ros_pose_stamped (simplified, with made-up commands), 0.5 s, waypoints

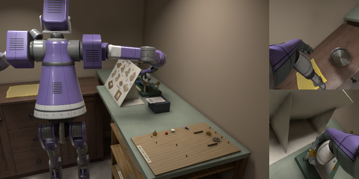R 269 -574 108, 0 0 -100, 76 65 -1, 23, tips 14 28 124, 23 66 126, 6 66 126, -10 43 56. L 495 175 245, 0 0 -100, -100 0 0, 96, tips 15 12 123, 21 -106 124, 4 -106 125, -13 -107 122. Base. Camera -1251 -187 725, 90 -18 -39, -18 -98 4
right_pose: {position: {x: 0.2695, y: -0.5742, z: 0.1083}, orientation: {x: -0.416, y: -0.910, z: 0.003, w: 0.001}}
right_gripper: {position: 0.0231}
right_thumb: {thumb_x: 0.0138, thumb_y: 0.0281, thumb_z: 0.1240}
right_index: {index_x: 0.0233, index_y: 0.0663, index_z: 0.1255}
right_middle: {middle_x: 0.0059, middle_y: 0.0661, middle_z: 0.1256}
right_ring: {ring_x: -0.0099, ring_y: 0.0427, ring_z: 0.0556}
left_pose: {position: {x: 0.4952, y: 0.1751, z: 0.2455}, orientation: {x: -0.707, y: 0.707, z: 0.000, w: 0.000}}
left_gripper: {position: 0.0960}
left_thumb: {thumb_x: 0.0150, thumb_y: 0.0120, thumb_z: 0.1231}
left_index: {index_x: 0.0211, index_y: -0.1057, index_z: 0.1242}
left_middle: {middle_x: 0.0040, middle_y: -0.1062, middle_z: 0.1253}
left_ring: {ring_x: -0.0125, ring_y: -0.1069, ring_z: 0.1215}
base: {forward: 0.0000, left: 0.0000, turn_left: 0.000}

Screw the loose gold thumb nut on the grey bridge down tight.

right_pose: {position: {x: 0.2719, y: -0.5746, z: 0.1086}, orientation: {x: 0.112, y: -0.994, z: 0.000, w: -0.002}}
right_gripper: {position: 0.0265}
right_thumb: {thumb_x: 0.0142, thumb_y: 0.0265, thumb_z: 0.1240}
right_index: {index_x: 0.0237, index_y: 0.0676, index_z: 0.1257}
right_middle: {middle_x: 0.0056, middle_y: 0.0676, middle_z: 0.1256}
right_ring: {ring_x: -0.0099, ring_y: 0.0417, ring_z: 0.0606}
left_pose: {position: {x: 0.4957, y: 0.1749, z: 0.2447}, orientation: {x: -0.707, y: 0.707, z: 0.000, w: 0.000}}
base: {forward: -0.0005, left: -0.0002, turn_left: 0.000}
